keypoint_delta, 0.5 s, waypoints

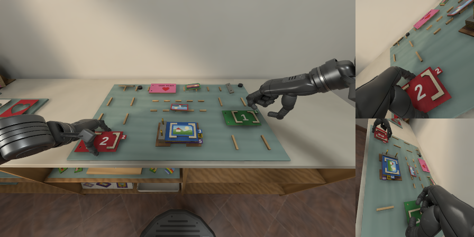R 267 274 266, 0 100 0, -76 0 64, 18, tips 17 24 106, 17 70 108, 6 43 74, -10 41 66, -22 39 59. L -293 398 238, -1 100 1, 0 1 -100, 86, tips 15 3 124, 23 -99 126, 6 -97 125, -10 -40 59, -21 -40 54. Base. Head 0 36. Camera 421, 0 75 66, 100 0 0

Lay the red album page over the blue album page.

R500500501504500496497500501t499499500i500500500m500500500r500500500l500500500 L503487501500499513500500484t500485501i500502501m500509500r500498496l500498497 B500501500 E500498
